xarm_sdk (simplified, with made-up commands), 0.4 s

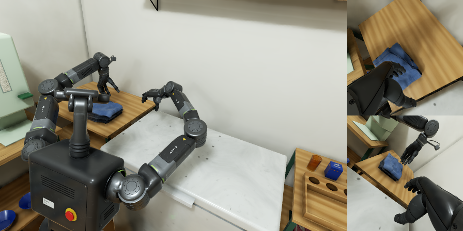R 635 10 1004, 20 28 -94, 11 95 30, 80, tips 14 -1 124, 21 95 126, 4 94 125, -13 95 121, -27 92 108. L 641 274 1021, 10 -55 -83, -11 -84 54, 82, tips 15 2 125, 21 -95 126, 4 -95 125, -13 -96 122, -27 -95 107. Base. Camera -296 -479 1577, 80 29 -52, 38 -92 7
right.set_servo_cartesian([635.5, 10.0, 1004.4, 162.0, 9.1, 170.2])
right.set_gripper_position(709)
right.move_thumb(14.4, -0.5, 124.1)
right.move_index(21.0, 94.7, 125.7)
right.move_middle(3.8, 94.4, 125.5)
right.move_ring(-12.6, 95.1, 121.3)
right.move_little(-26.8, 92.4, 107.9)
left.set_servo_cartesian([640.8, 273.7, 1020.8, 147.2, -8.4, -2.3])
left.set_gripper_position(727)
left.move_thumb(15.0, 1.7, 124.8)
left.move_index(21.2, -95.5, 125.5)
left.move_middle(4.0, -95.3, 125.2)
left.move_ring(-12.8, -95.9, 121.7)
left.move_little(-27.2, -95.0, 107.0)
base.move(0.0, 0.0, 0.0)

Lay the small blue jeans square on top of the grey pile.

right.set_servo_cartesian([638.0, -55.2, 1010.8, 163.4, 11.2, 168.6])
right.set_gripper_position(822)
right.move_thumb(14.9, -6.8, 124.1)
right.move_index(21.1, 100.6, 125.7)
right.move_middle(3.8, 100.5, 125.5)
right.move_ring(-12.6, 101.2, 121.4)
right.move_little(-27.7, 99.6, 104.9)
left.set_servo_cartesian([644.0, 198.3, 1026.7, 147.1, -9.2, -2.8])
left.set_gripper_position(826)
left.move_thumb(15.0, 7.5, 124.7)
left.move_index(21.2, -101.2, 125.5)
left.move_middle(4.1, -101.4, 125.2)
left.move_ring(-12.8, -101.5, 121.7)
left.move_little(-27.7, -100.2, 104.3)
base.move(0.0, -0.1, 0.0)
